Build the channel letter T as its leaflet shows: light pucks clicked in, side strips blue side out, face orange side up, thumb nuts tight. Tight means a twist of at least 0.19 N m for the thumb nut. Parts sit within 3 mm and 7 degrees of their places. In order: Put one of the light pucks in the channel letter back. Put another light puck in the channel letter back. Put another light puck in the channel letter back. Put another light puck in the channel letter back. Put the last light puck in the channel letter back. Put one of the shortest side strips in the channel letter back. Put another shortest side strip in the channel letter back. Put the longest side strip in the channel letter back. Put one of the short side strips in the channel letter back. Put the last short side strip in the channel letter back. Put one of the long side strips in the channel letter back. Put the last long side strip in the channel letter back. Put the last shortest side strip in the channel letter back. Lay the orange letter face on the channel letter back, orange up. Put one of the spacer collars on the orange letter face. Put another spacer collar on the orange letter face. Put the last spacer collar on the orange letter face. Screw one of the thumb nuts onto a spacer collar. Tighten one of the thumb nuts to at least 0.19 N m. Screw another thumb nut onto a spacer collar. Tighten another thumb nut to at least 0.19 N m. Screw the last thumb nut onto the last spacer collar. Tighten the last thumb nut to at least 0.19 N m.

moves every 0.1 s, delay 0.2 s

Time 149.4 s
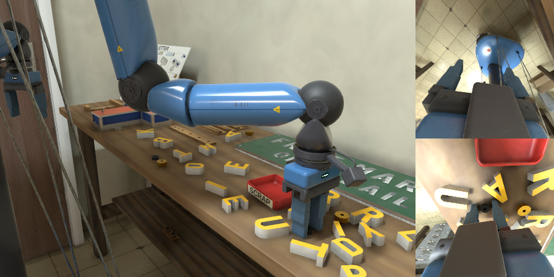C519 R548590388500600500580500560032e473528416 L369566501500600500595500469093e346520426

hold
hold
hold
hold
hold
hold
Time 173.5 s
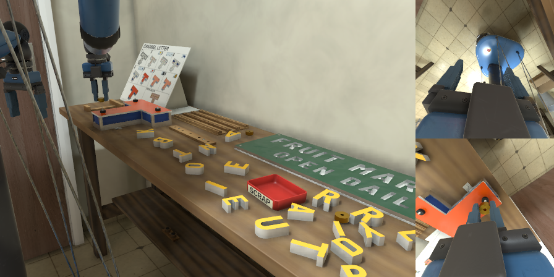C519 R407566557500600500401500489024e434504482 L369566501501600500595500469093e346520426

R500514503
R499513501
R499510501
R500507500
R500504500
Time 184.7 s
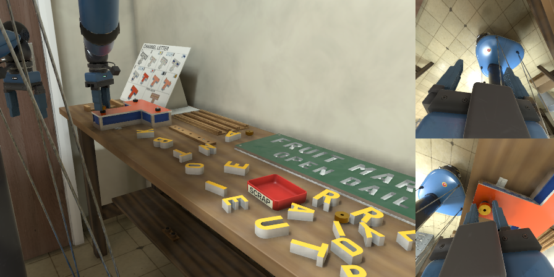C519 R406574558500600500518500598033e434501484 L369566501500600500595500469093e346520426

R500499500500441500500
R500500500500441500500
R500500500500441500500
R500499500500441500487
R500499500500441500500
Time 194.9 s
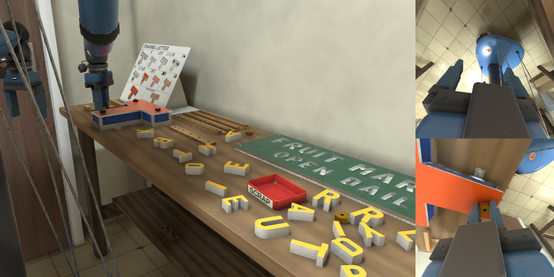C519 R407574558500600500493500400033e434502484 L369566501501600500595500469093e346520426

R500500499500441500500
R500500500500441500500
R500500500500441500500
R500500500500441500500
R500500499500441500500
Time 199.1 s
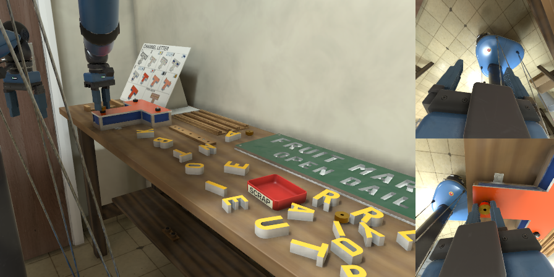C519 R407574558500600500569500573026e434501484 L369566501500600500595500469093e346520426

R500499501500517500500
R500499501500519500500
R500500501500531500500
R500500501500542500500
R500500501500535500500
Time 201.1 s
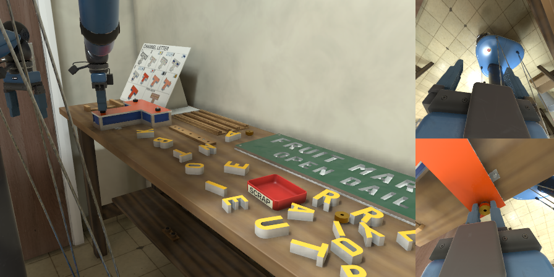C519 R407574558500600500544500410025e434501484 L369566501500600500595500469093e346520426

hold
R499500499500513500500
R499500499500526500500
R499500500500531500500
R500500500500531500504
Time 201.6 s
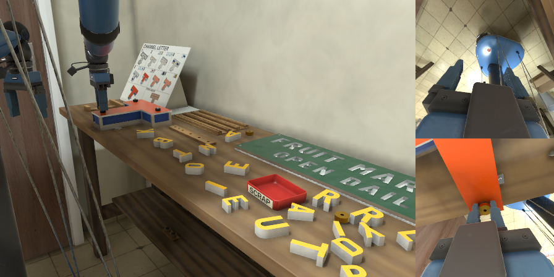C519 R406574558500600500541500409025e434501484 L369566501500600500595500469093e346520426

R500500500500530501500
R500500500500529501500
R500500500500519500500
hold
hold
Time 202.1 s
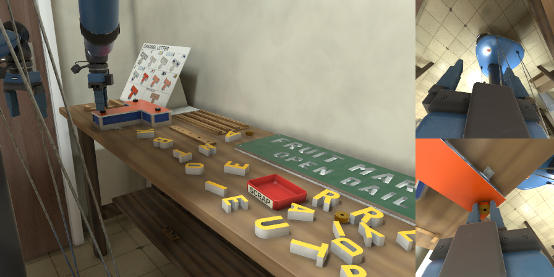C519 R406574558499600500488500401024e434502484 L369566501500600500595500469093e346520426

hold
hold
hold
hold
R501501499
hold
hold
R501501499500501500515
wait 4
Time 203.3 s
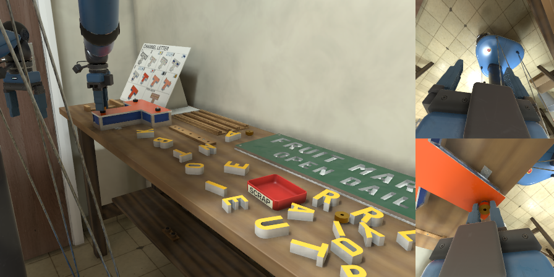C519 R406574558499600500487500401024e434502484 L369566501501600500595500469093e346520426

R500499500500501500500
hold
hold
hold
R501494499500499500500
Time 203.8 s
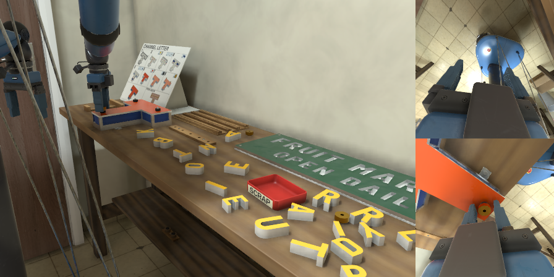C519 R406574558499600500485500401039e434502484 L369566501500600500595500469093e346520426

R505488497500498500500
R516487488500493500500
R529489477500487500500
R540494468500482500500
R547499463500479500500
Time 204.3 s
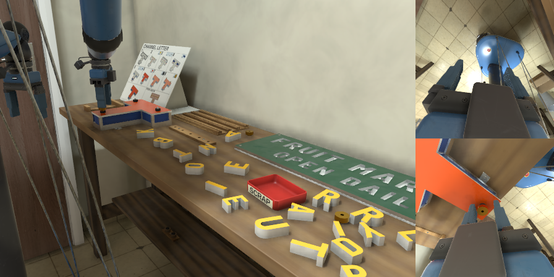C519 R413569553499600500496500400039e439510476 L369566501501600500595499469093e346520426

R549501461500478499500
R550501461499478499500
R550501461499478500500
R549501461500477500500
R550501460500477499500
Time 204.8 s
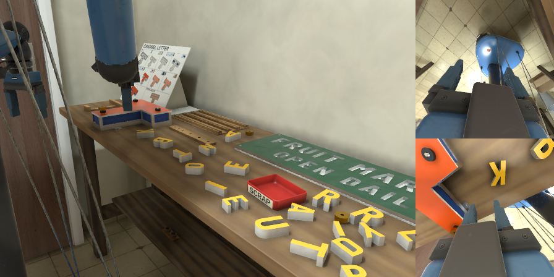C519 R442569530499600500540501408039e452524454 L369566501501600500595499469093e346520426

R550501460499478499500
R550501461499477499500
R550501461500477499500
R550500461500477500500
R550500461499477500500
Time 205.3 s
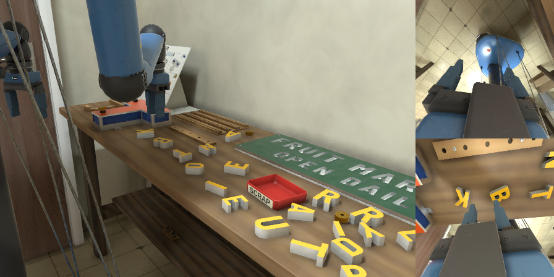C519 R467569511499600501571501430039e458529434 L369566501501600500595499469093e346520426

R550501461499478499500
R550501461500478499500
R550501461500477499500
R550501460500477499500
R549501459500478499500
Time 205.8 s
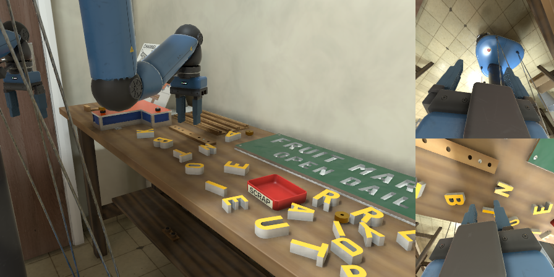C519 R497569488499600501595501470039e457530422 L369566501501600500595499469093e346520426

R547500458499478499500
R544500455499477499500
R542501452500477499500
R538502450500477499500
R536503448499477499500
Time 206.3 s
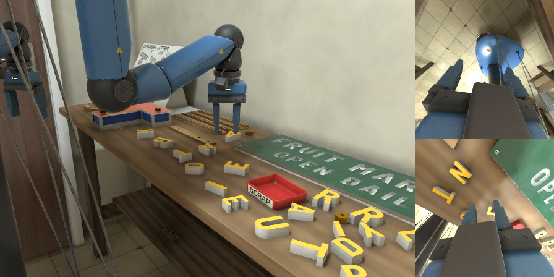C519 R519569467499600501600501507039e456530421 L369566501501600500595499469093e346520426

R535503446499478499500
R535503446499478499500
R535503447499477499500
R535503447499477499500
R535503446499477499500
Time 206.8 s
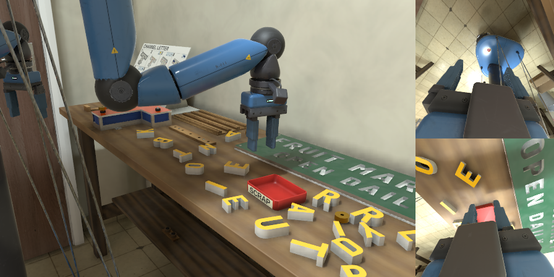C519 R538571438499600501588500547039e462530423 L369566501501600500595499469093e346520426

R535503446500477500500
R535502446500478500500
R534503447499478499500
R531506452499480499500
R526509460499483499500
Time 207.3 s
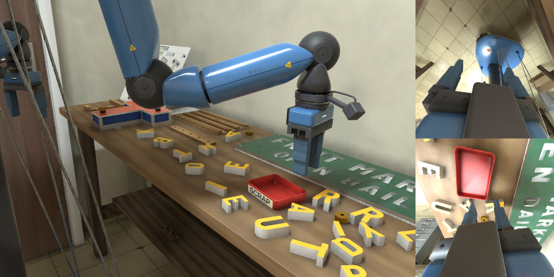C519 R558573407499600501558500582039e479527419 L369566501501600500595499469093e346520426

R517512474499489499500
R508512488500495500500
R503507496500498500500
R501502499
hold
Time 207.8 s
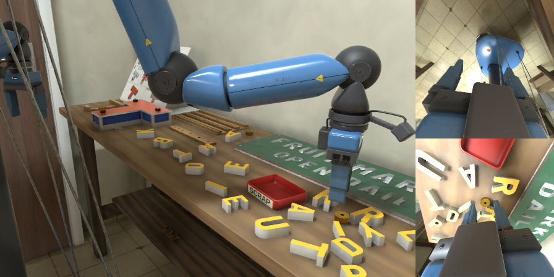C519 R564578398499600501546500589039e487525415 L369566501500600500595500469093e346520426

hold
R502507499
R504514497
R504520497
R503522498
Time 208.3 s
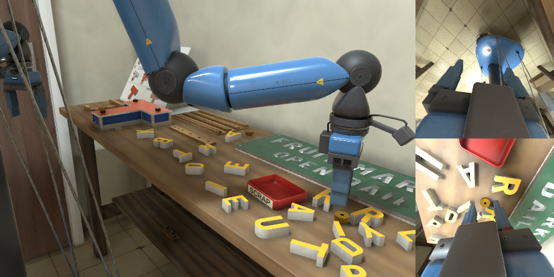C519 R565582397499600500546500589039e488524415 L369566501500600500595500469093e346520426

R502519499
R501513500
R500506500
hold
hold
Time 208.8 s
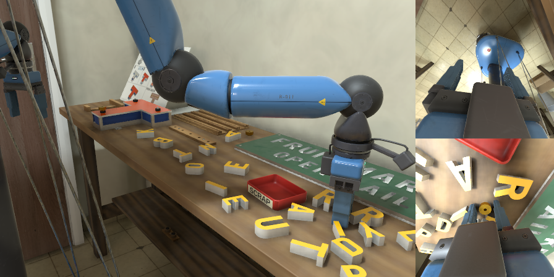C519 R566590396499600500546500589039e489524414 L369566501500600500595500469093e346520426

R500499500500500500461
hold
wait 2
R500500500
hold
hold
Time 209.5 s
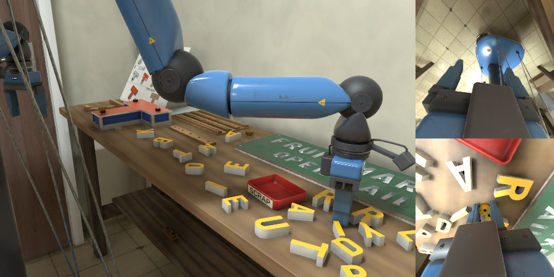C519 R566590396499600500546500589024e489524414 L369566501500600500595500469093e346520426

hold
R500494500
R499486502
R495478508500498500500
R490473516500495500500
R480478530500492500500
R472487543500490500500
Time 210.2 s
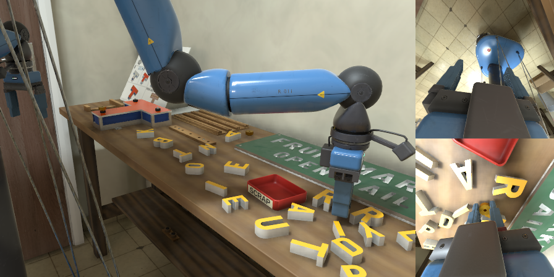C519 R565582399500600500544500590024e486525416 L369566501500600500595500469093e346520426

R468493549500488500500
R467494551500486501500
R467494551501484501500
R467494551501483501500
R467494551501482500500
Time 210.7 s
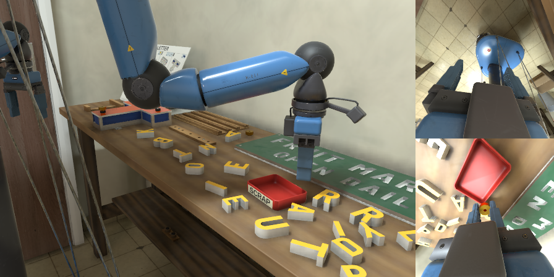C519 R549576423500600499523501597024e468529422 L369566501500600500595500469093e346520426

R467494552501481500500
R467494552500480501500
R467495552500479501500
R467495552501478501500
R467494552501478501500
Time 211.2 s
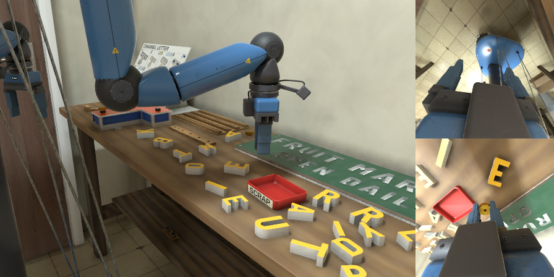C519 R529572454500600499483501599024e458530422 L369566501500600500595500469093e346520426

R467494552501480501500
R467494552501481500500
R467494552501482500500
R467494553501482501500
R467494553500482501500
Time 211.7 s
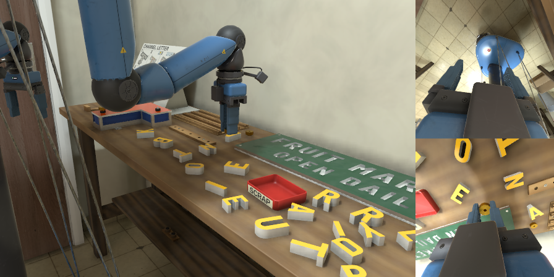C519 R513569479500600499451501587024e459530424 L369566501500600500595500469093e346520426

R468494552500482501500
R467494552501483501500
R467494552501483501500
R468493552501482500500
R469494549500483500500
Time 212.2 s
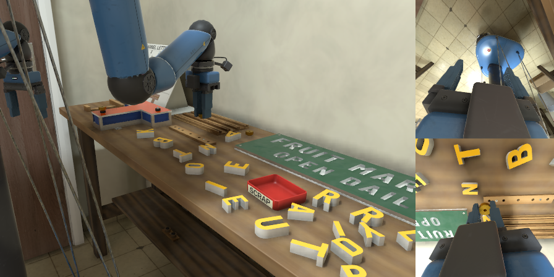C519 R494566507500600499425500566024e464528439 L369566501500600500595500469093e346520426

R475495539500487501500
R484496527501491501500
R492498514
hold
R500500500500500500500
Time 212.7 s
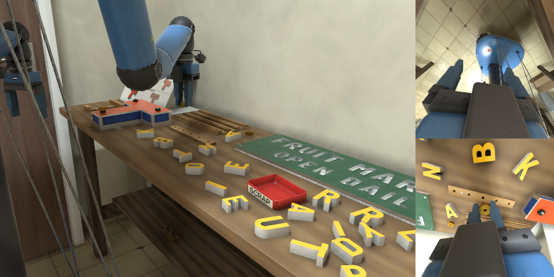C519 R481563527500600499411500546024e464525452 L369566501500600500595500469093e346520426

hold
B500501500
B504507500
B510518500
B517531500
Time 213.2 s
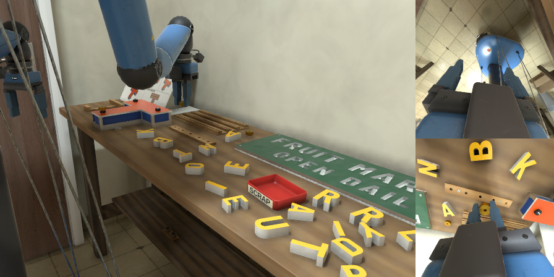C519 R481563527500600499411500546024e463525453 L369566501500600500595500469093e345520427

R497500504 B523542500
B527549500
B528551500
B526549500
B523544500
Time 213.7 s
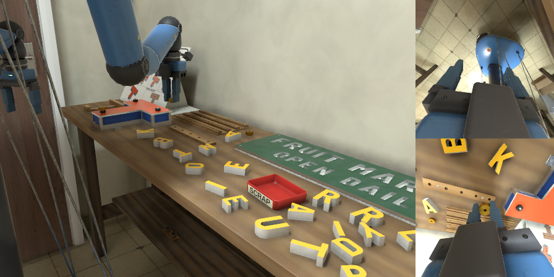C519 R467563546500600499411500546024e447524474 L355566520500600500595500469093e329520447

B519535500
B513524500
B506511500
hold
hold
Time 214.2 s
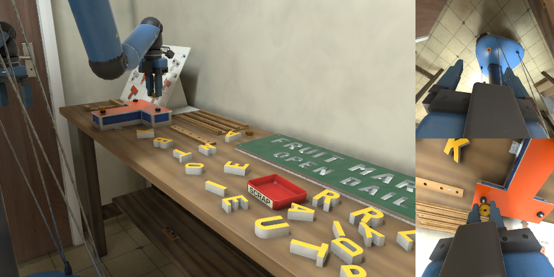C519 R452563565500600499411501546024e435524489 L340566538501600499595499469093e317520462

hold
hold
hold
hold
hold
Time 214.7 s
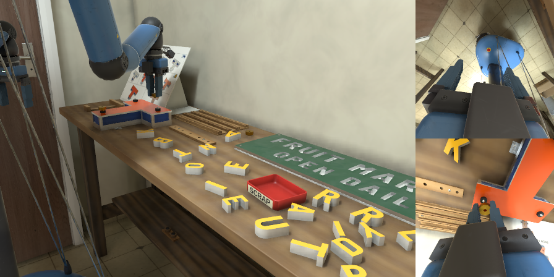C519 R454563563499600500411500546024e436524488 L342566537500600500595500469093e318520462

hold
hold
R505504497
R508507497
R505505498
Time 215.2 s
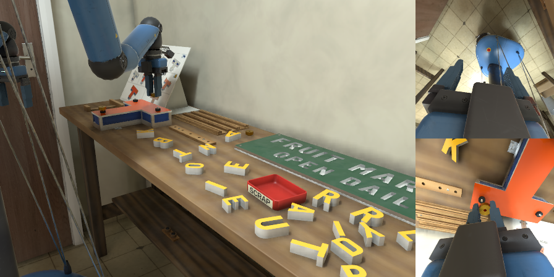C519 R453563564500600500411500546024e436525488 L341566537500600500595500469093e317520462

R502501499
hold
hold
R500506502
R500513503
